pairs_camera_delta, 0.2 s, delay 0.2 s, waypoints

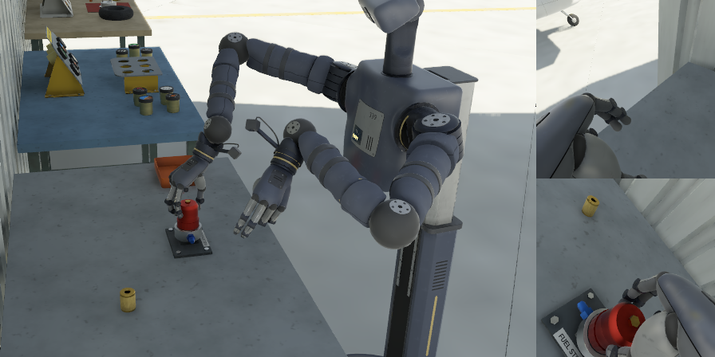R -209 80 1863, -3 91 42, -78 24 -58, 45, tips 15 18 124, 24 77 125, 6 78 125, -10 43 56, -22 42 51. L -50 92 1520, -48 77 41, 12 -41 90, 64, tips 15 -7 125, 24 -87 126, 6 -86 125, -10 -40 66, -21 -39 60. Base. Camera 962, 4 -91 -42

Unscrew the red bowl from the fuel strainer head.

R: position x=-1 y=+1 z=-1 rotation rx=+0.7 ry=-20.6 rz=-9.3 grip=-15 thumb thumb_x=+3 thumb_y=+37 thumb_z=-12 index index_x=-2 index_y=-17 index_z=-3 middle middle_x=+0 middle_y=-18 middle_z=-5 ring ring_x=+0 ring_y=+1 ring_z=+0 little little_x=+0 little_y=+0 little_z=+0 | L: position x=+0 y=+0 z=-1 grip=+1 thumb thumb_x=+0 thumb_y=+0 thumb_z=+0 index index_x=+0 index_y=+0 index_z=+0 middle middle_x=+0 middle_y=+0 middle_z=+1 ring ring_x=+0 ring_y=+0 ring_z=+0 little little_x=+0 little_y=+0 little_z=+0 | base forward=+0 left=+0 turn_left=+0.0
